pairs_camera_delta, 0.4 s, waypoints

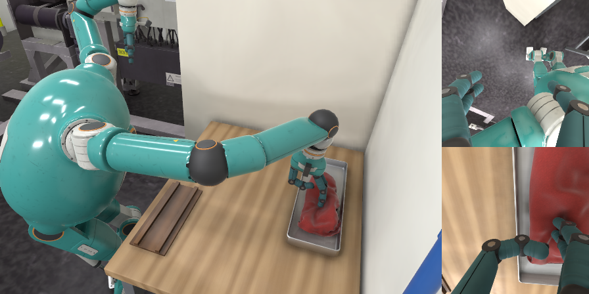R 216 127 928, -11 77 63, 93 29 -20, 25, tips 0 27 101, 12 68 147, -12 69 147. L -349 -359 1270, -10 81 57, 25 58 -78, 106, tips 0 62 145, 12 -61 146, -12 -61 146. Base. Camera 1583, 1 -80 -60

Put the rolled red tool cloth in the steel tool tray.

R: position x=+19 y=+5 z=-6 rotation rx=-0.1 ry=+0.1 rz=-0.1 grip=+1 thumb thumb_x=+0 thumb_y=+0 thumb_z=+1 index index_x=+0 index_y=+0 index_z=+0 | L: position x=+0 y=+0 z=+0 grip=+1 thumb thumb_x=+0 thumb_y=+1 thumb_z=+0 index index_x=+0 index_y=+1 index_z=+0 middle middle_x=+0 middle_y=+0 middle_z=+0 | base forward=+0 left=+0 turn_left=+0.0
